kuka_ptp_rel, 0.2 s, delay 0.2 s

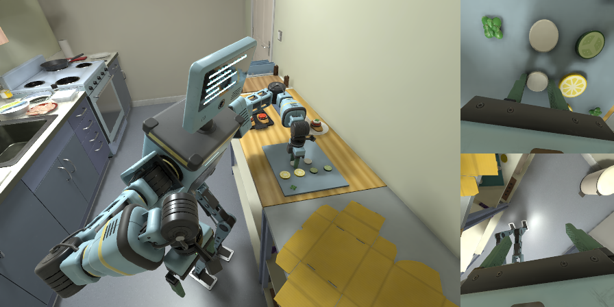R joints 156 77 -95 113 112 -115 41, 378 -411 256, 0 0 -100, 0 -100 0, 110. L joints -46 106 67 126 89 -81 88, 395 343 24, -1 -1 -100, 59 -80 0, 42. Torso joints 389. Base. Camera 613 -579 823, -43 65 -62, 86 52 -6

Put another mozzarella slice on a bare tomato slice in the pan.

L: PTP_REL {A1 0.72, A2 -0.19, A3 0.27, A4 0.16, A5 0.68, A6 -0.71, A7 -0.09}
L: GRIP(41.3)
